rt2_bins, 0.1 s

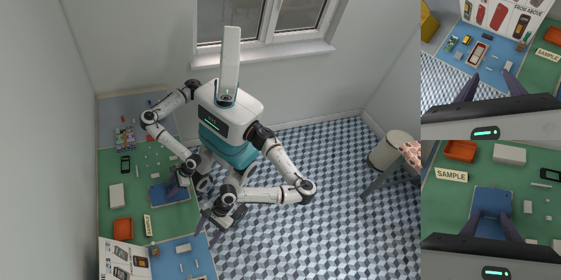R 447 -8 859, 46 -27 -85, -50 -86 0, 56. L 529 337 984, 50 4 -86, 7 -100 0, 70. Base. Camera 824 588 2122, -48 -42 -77, -70 71 5

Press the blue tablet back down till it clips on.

0 128 128 125 128 128 128 143 128 128 128 128 128 128 116 128 128 128
